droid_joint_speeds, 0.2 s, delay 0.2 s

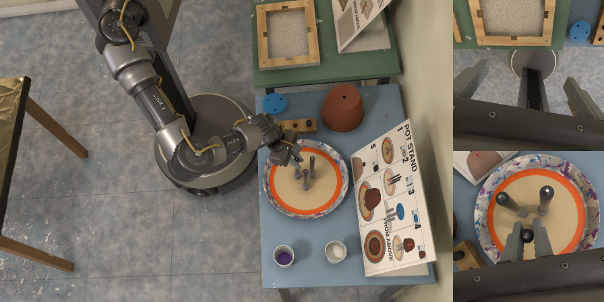R joints 60 48 -94 97 -41 -45 -48, 552 -349 140, 48 -10 -87, -19 -98 0, 15. L joints 108 21 -97 138 -77 11 -152, 361 139 414, 0 0 -100, 0 -100 0, 110. Torso joints 908. Camera 660 -912 1549, -23 37 -90, 97 21 -16

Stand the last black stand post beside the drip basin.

[0.00, 0.01, 0.00, 0.02, -0.01, 0.00, 0.01, 0.68, 0.00, 0.00, 0.00, 0.01, 0.00, 0.00, 0.01, 0.00, 0.000]
